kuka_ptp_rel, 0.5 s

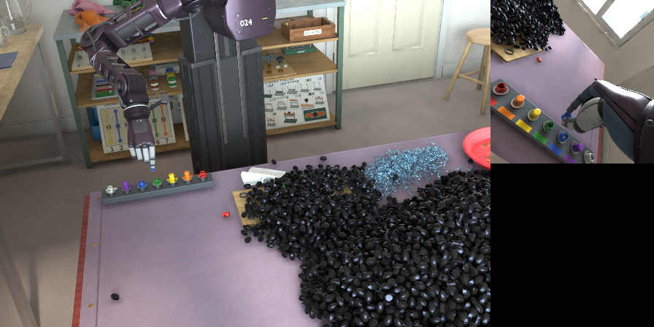R joints -57 45 38 125 39 -47 29, 265 -418 95, 2 2 -100, 95 -30 1, 3, tips 12 28 105, 13 50 106, 5 37 60, -8 34 53, -18 33 48. Torso joints 663. Base. Camera 1402 -781 733, -76 42 -49, 52 85 -7

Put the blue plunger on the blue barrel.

PTP_REL {A1 5.41, A2 -6.92, A3 0.22, A4 -5.12, A5 0.31, A6 -2.09, A7 -8.32}
GRIP(0.0)
